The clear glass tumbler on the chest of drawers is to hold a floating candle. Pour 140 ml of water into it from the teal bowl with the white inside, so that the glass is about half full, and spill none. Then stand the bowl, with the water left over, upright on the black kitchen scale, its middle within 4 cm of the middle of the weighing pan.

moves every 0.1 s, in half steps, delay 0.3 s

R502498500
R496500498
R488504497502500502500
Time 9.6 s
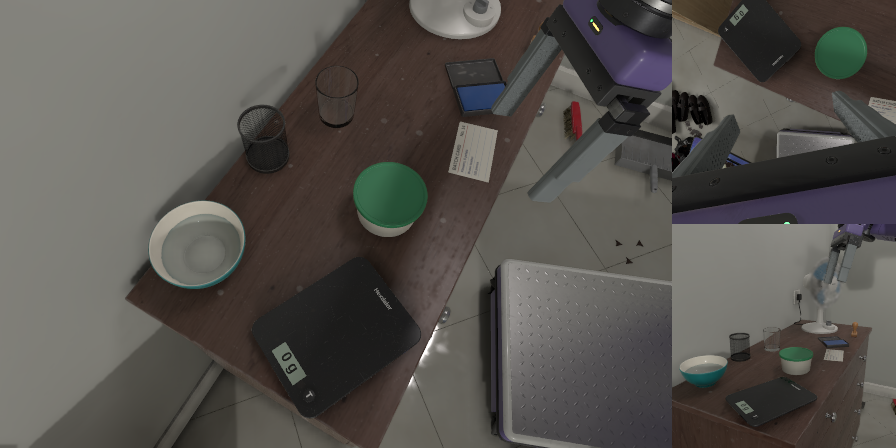C563 R550596321475596485490513599110e603547407

R476512493502502506500
R461522490502504510489
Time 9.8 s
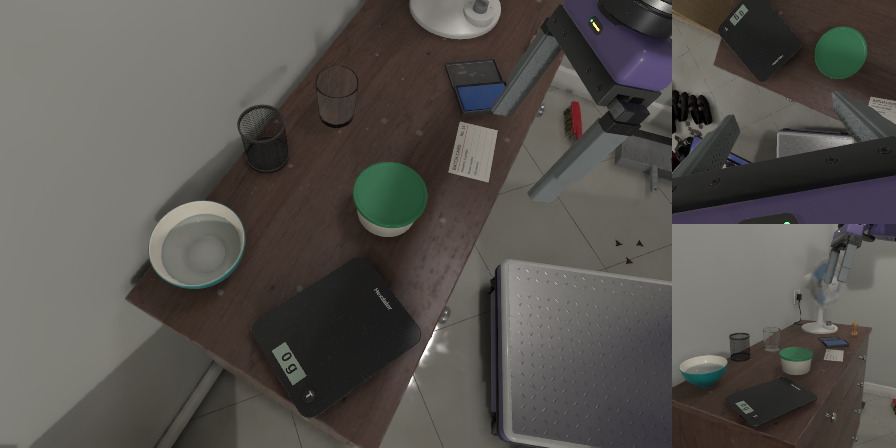C563 R550596322475596485491513599110e603547407

R443532487505504514500
R429540483507504516487
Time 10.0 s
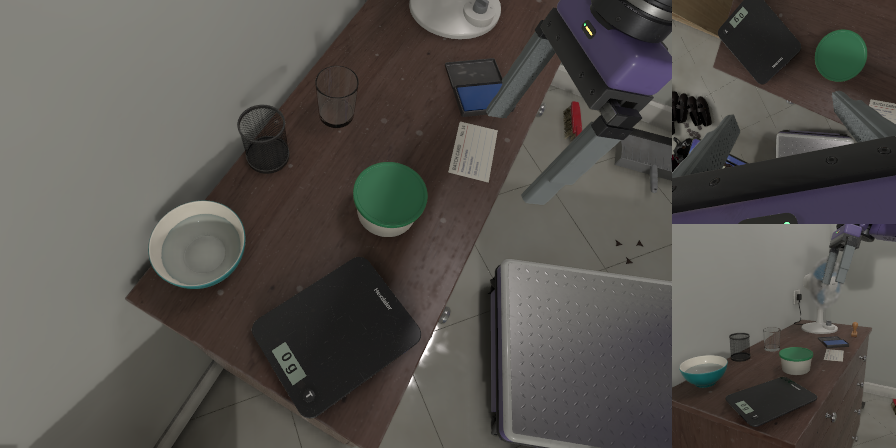C563 R548597321474595486490512599110e602547406

R419546482507506518500
R415548480509506520486
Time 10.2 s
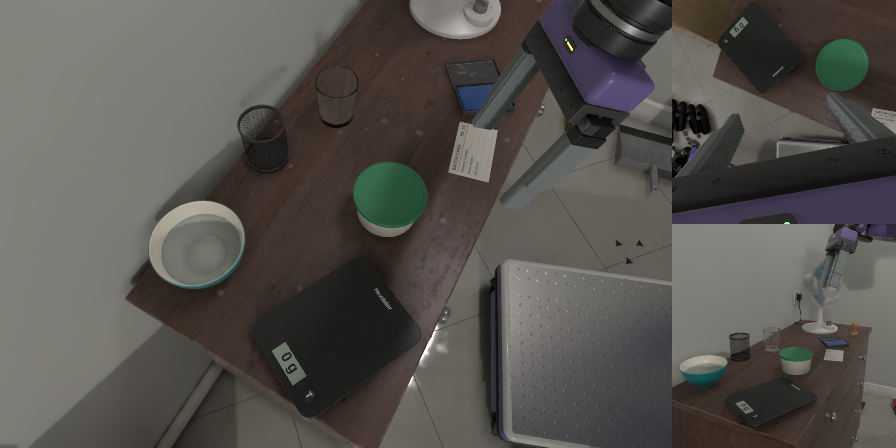C563 R543600320470594488492510599099e600548405

R413548480509506522500
R413548480507506522486
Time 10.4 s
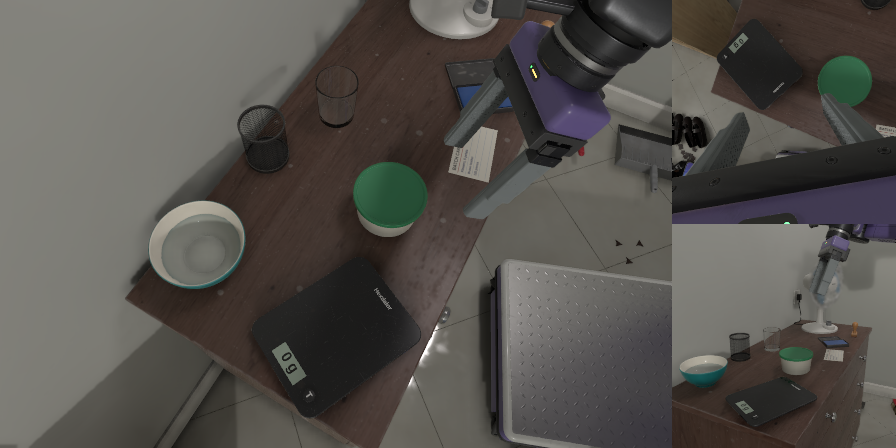C563 R535605318464593491493507599086e594550403

R413548482507506522500
R413548482509506522489
